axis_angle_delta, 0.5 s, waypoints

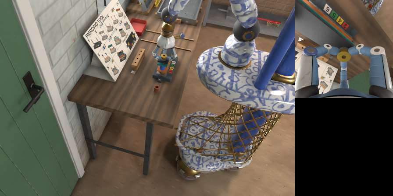R 403 33 898, 0 -3 -100, -17 98 -3, 28, tips 0 -21 131, 18 10 131, -21 12 132. Base. Camera 231 1048 1745, 15 -64 -75, -96 -29 5

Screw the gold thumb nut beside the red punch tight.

position: -0.4 0.4 0.0; rotation: 0.01 0.01 -1.00 63.1; gripper: 1.3; thumb: 0.0 0.7 -0.3; index: -1.1 -0.4 -0.6; middle: 1.2 -0.8 -0.7
